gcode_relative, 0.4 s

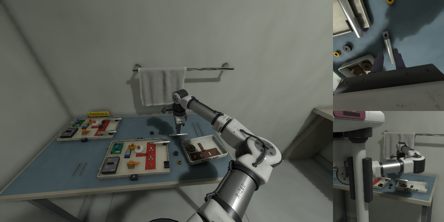R 753 -104 44, 0 0 -100, 100 2 0, 28. Base. Camera 259 -5 519, 83 -5 -56, -6 -100 0

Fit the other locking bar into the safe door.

G91 G1 X1.0 Y-3.0 Z-10.6
